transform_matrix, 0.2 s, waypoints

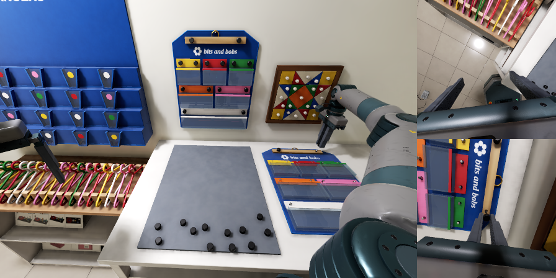R 371 -917 862, 0 0 -100, 80 -60 0, 18. L 608 156 1018, 0 0 -100, 0 -100 0, 128. Base. Head -35 33. Camera 128 -54 1344, 69 -48 -55, -57 -82 0
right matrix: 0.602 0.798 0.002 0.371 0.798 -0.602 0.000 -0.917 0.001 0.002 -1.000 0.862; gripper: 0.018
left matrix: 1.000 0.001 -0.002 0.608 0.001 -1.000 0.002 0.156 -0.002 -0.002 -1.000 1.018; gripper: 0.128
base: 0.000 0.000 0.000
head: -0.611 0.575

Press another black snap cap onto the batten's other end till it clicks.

right matrix: 0.603 0.798 0.003 0.372 0.798 -0.603 0.001 -0.917 0.003 0.002 -1.000 0.862; gripper: 0.000
left matrix: 1.000 0.001 -0.001 0.608 0.001 -1.000 0.001 0.156 -0.001 -0.001 -1.000 1.018
base: 0.000 0.000 0.001
head: -0.609 0.576
